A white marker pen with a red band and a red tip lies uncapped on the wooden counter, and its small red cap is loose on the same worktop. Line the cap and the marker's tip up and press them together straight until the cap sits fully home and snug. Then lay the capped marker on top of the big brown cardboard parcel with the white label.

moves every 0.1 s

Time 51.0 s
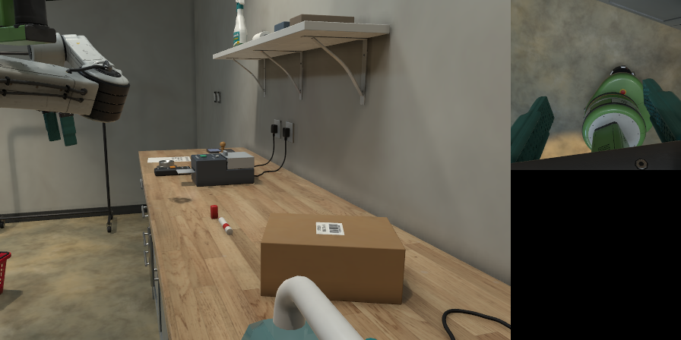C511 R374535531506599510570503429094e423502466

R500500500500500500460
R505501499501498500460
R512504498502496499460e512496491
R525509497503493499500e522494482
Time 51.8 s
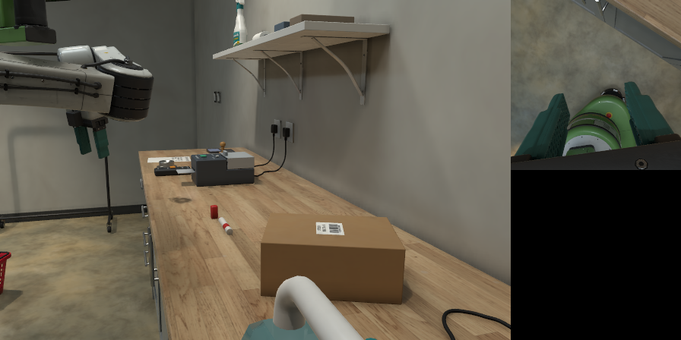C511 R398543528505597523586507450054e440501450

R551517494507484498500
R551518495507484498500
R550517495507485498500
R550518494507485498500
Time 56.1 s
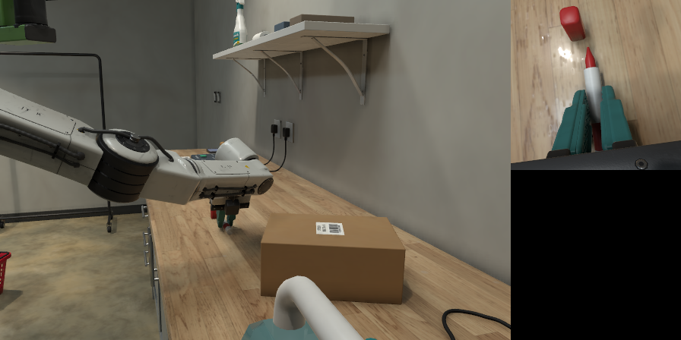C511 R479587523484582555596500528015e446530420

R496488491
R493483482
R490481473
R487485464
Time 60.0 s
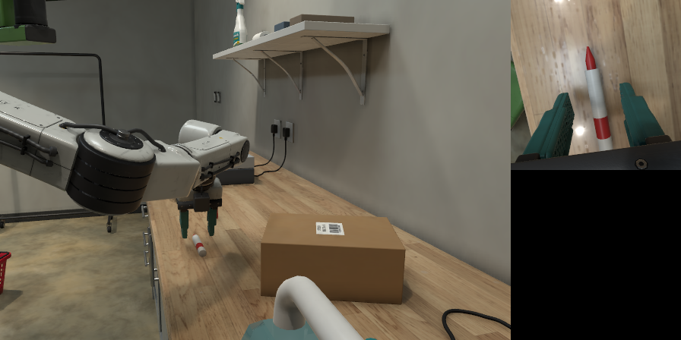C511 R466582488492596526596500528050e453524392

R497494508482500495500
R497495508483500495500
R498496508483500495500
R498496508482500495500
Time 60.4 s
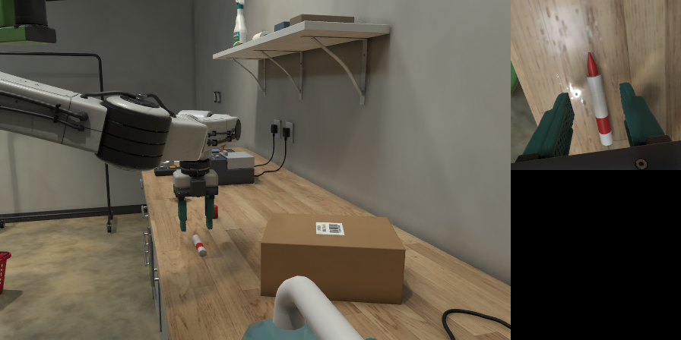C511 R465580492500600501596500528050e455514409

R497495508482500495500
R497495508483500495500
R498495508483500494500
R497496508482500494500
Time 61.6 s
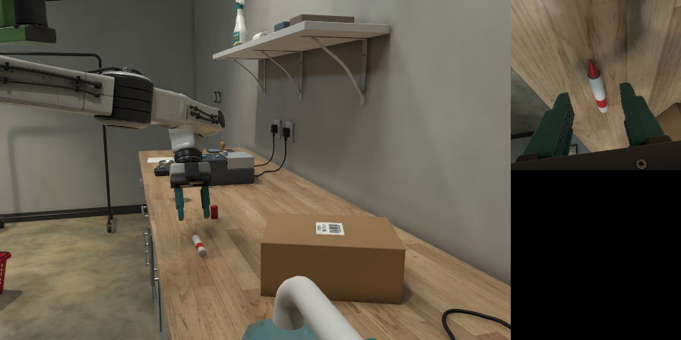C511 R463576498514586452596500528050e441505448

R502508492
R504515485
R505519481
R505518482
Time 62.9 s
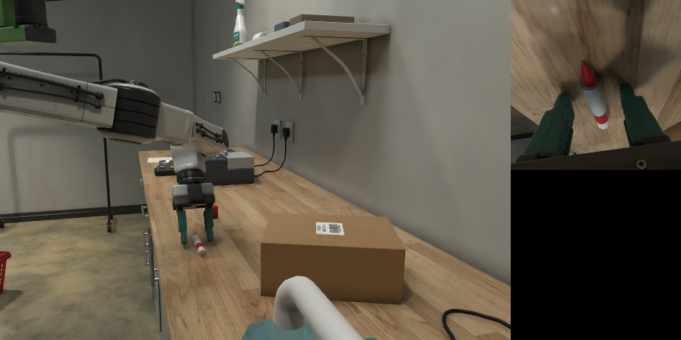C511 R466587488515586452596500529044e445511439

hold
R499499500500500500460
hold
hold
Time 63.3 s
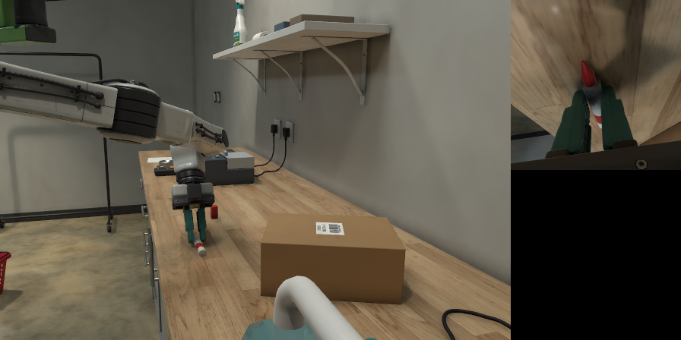C511 R466587488515586452596500529016e445511439

hold
hold
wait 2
R500492499502500501500
R500484500505500502500e509495486
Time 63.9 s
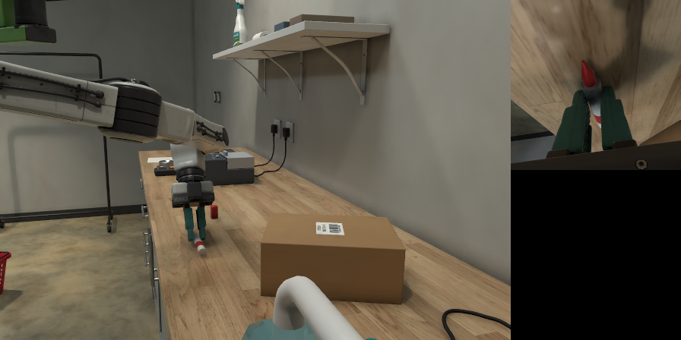C511 R466585488514588454596500529016e446510438

R501474504509500502500e512491481
R500468511512500503500
R500468520515500505500
R499474528516500506500
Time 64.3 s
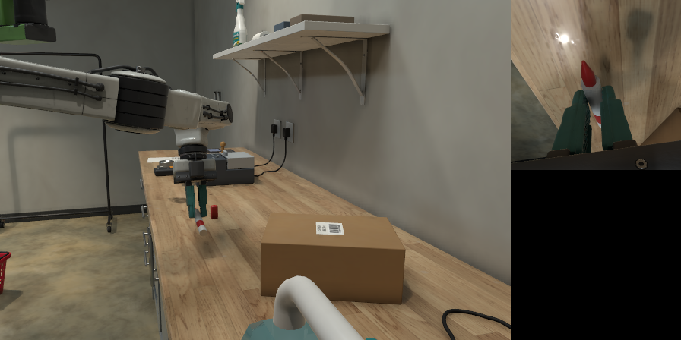C511 R466572494509595471596500529016e451505430

R500477534517500505500
R499478536518500505500
R500481536518500505500
R500483536518500505500
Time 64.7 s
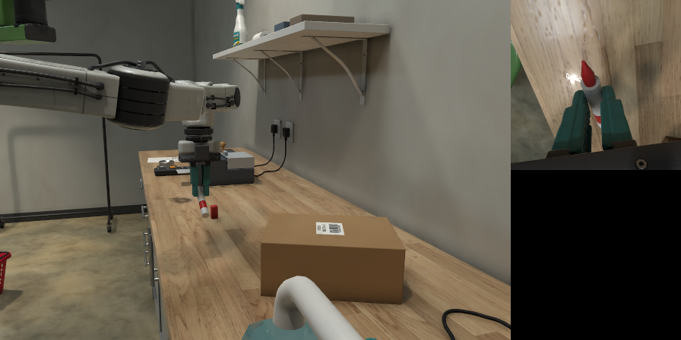C511 R466564510501600496596500529016e451503430

R499486537519500505500
R499489537519500505500
R500491536518500505500
R500492536518500505500
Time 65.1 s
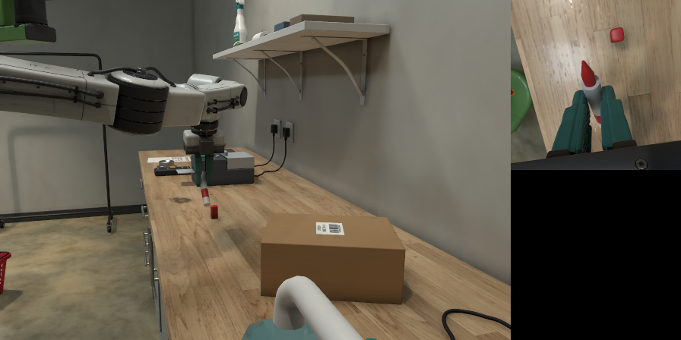C511 R466559525493597522596500529016e450505432

R500494536519500505500
R500496536519500505500
R499499536518500505500
R499502537518500505500
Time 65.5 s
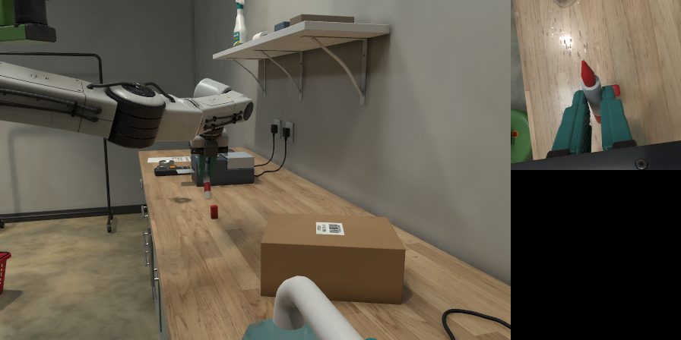C511 R466557539486589544596500529016e447511435

R499504537519500505500
R500505536519500505500
R500506533519500505500
R499508528518500505500
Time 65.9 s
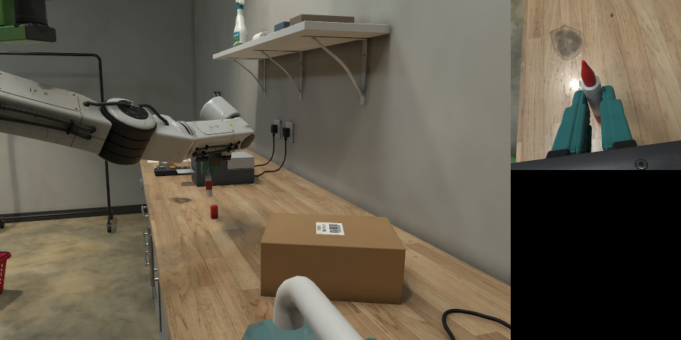C511 R466559554480572566596500529016e441518441

R499511518518500505500
R500512510517500505500
R500511503513501504500
R500507501508501502500
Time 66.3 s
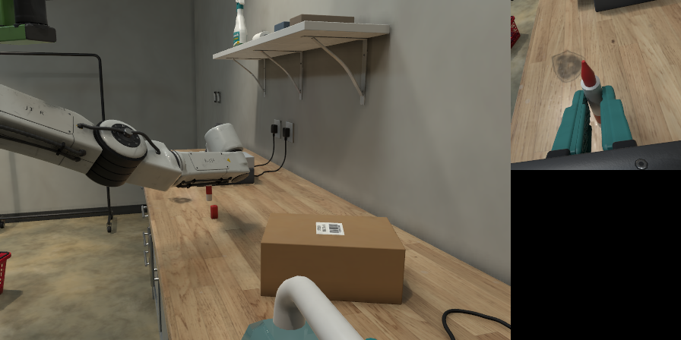C511 R465564559475552581596500529016e436528442

R500503500
R499501500501500500500
hold
hold
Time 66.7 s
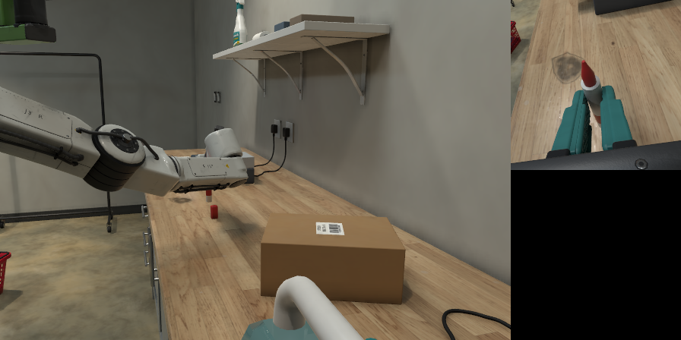C511 R465565559475551583596500529016e435530441

R500505500
R500512500
R500516500
R500516500
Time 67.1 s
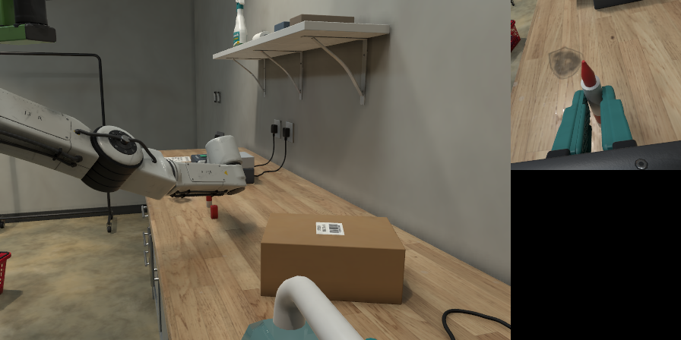C511 R465570559475551583596500529016e434531443

R500512499
R500507500
hold
hold
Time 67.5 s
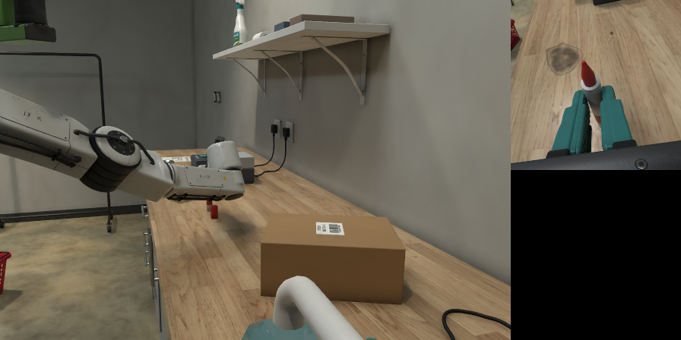C511 R466572559475550583596500529016e433531444

hold
R500502499500500500518
hold
hold
R499502500
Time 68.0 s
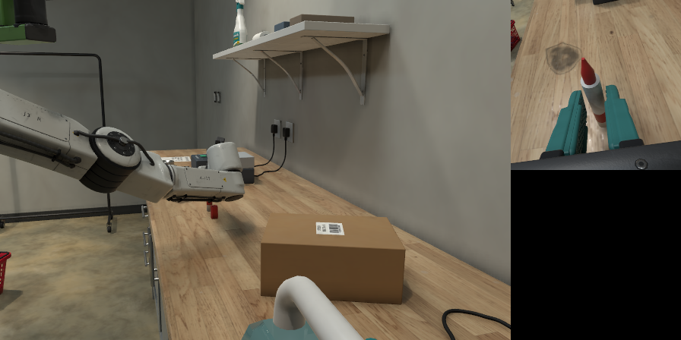C511 R466572559475550583596500529023e432532444

hold
hold
R501499497499500500516
R503498492497500499500
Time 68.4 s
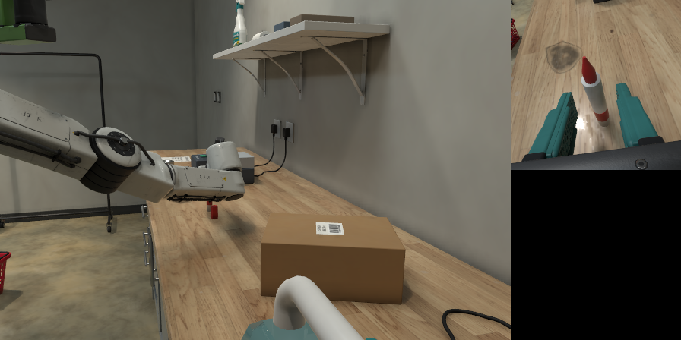C511 R466572559475551582596500529042e433532444

R506497482494500498500
R509496470491500497500
R511497461488500497500
R512497456486499496500
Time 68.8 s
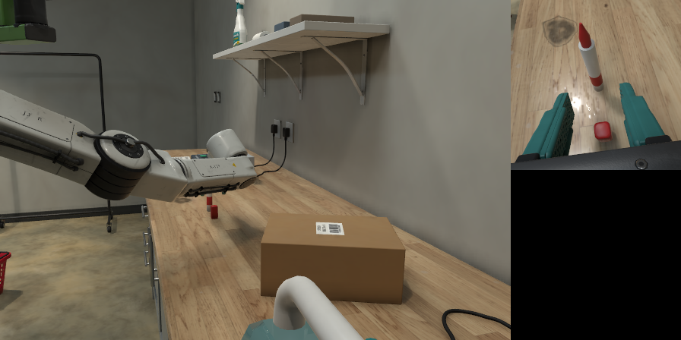C511 R470571545478564574596500528050e440532432

R511497460487499496500e516494473
R509497471490500498500
R504499484494500499500
R502499493
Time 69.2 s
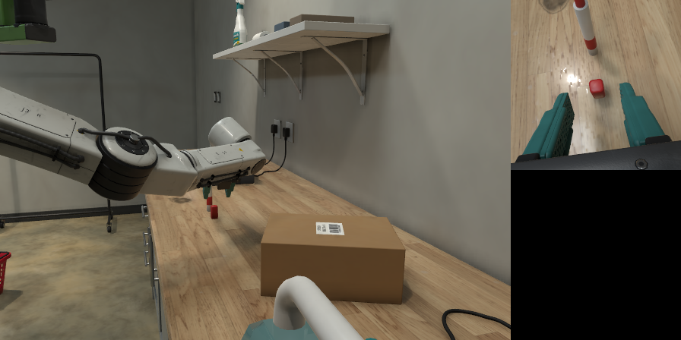C511 R473570535481573566596500529050e445530424

hold
hold
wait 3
R499499501
hold
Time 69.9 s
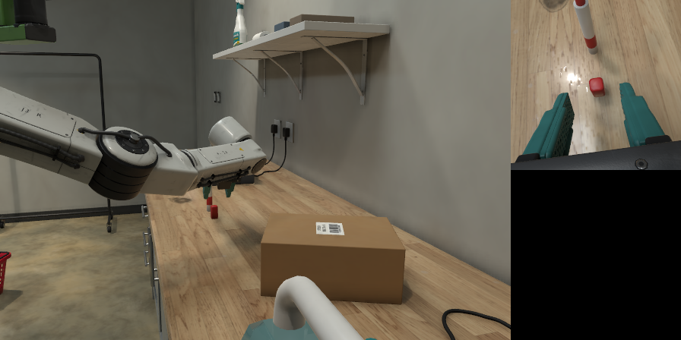C511 R473570535480573566596500529050e445529423

hold
hold
R499504502
R498511505499501500500
R496520510
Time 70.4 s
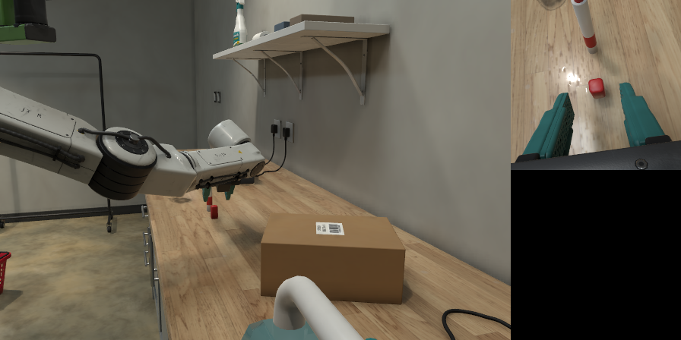C511 R473573536481573565596500528050e444530425

R495525513500502500500
R496525513
R497521511
R498513507
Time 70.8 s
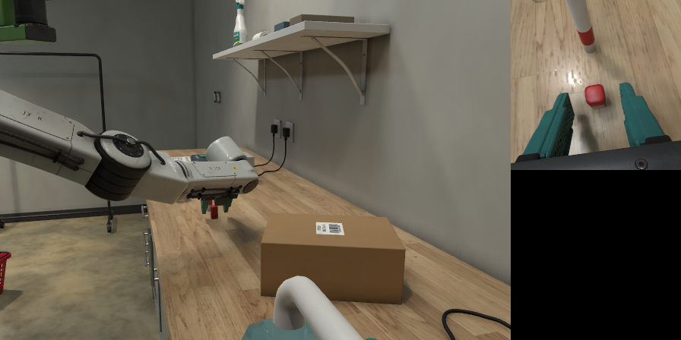C511 R471582541481573565596500527050e440532431

R499507504
hold
R499501500
hold
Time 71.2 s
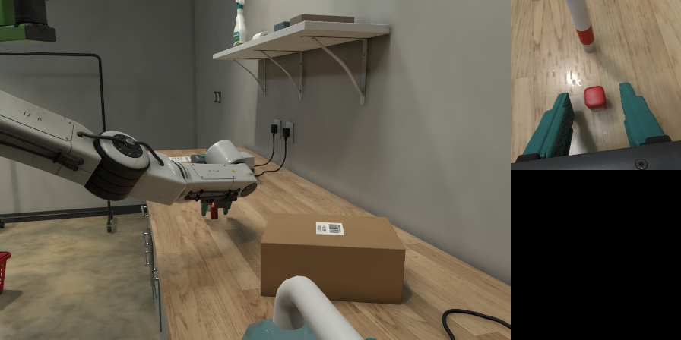C511 R471584542482573566596500527050e439532433

R500500500500501500460
R500500500500501500460
R500500500500500500460
hold
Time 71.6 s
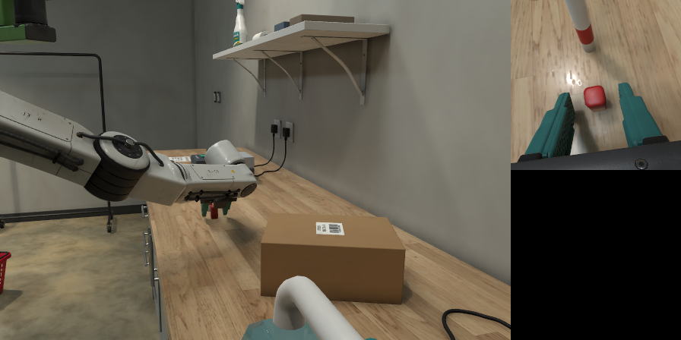C511 R471585542482573566597500526043e439532432

R500499500500500500460
R500499500500500500462
hold
hold
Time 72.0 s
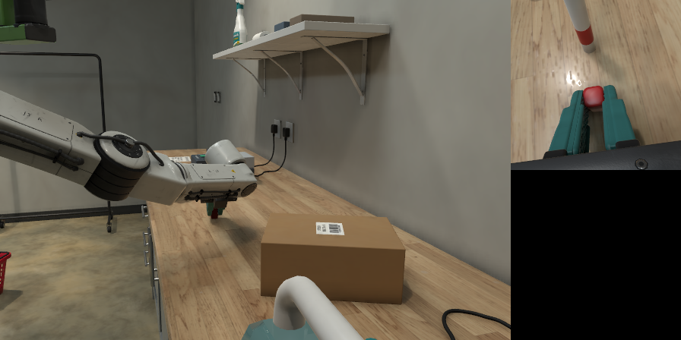C511 R471584542482573566597500526019e439532433

hold
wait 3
R499492501
R499483502
R499469503
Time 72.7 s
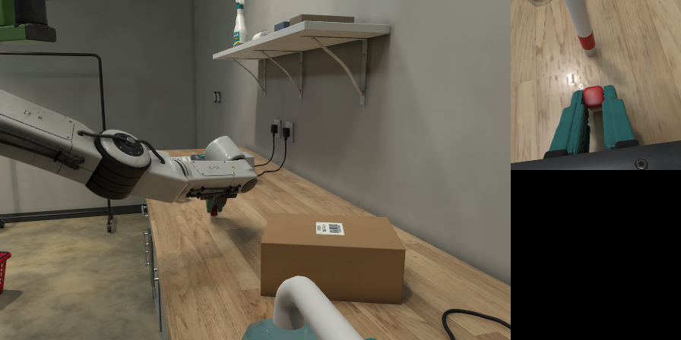C511 R470581542482573566597500526018e440531432

R499457505
R497452508
R496453510
R495458514
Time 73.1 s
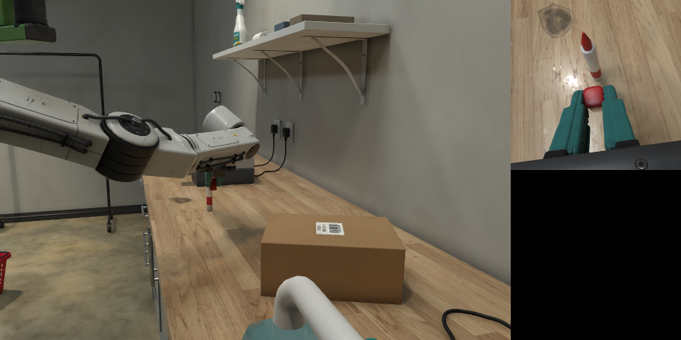C511 R470562545482573566597500526018e444523432

R494464516
R495475515
R497484510
R498493505
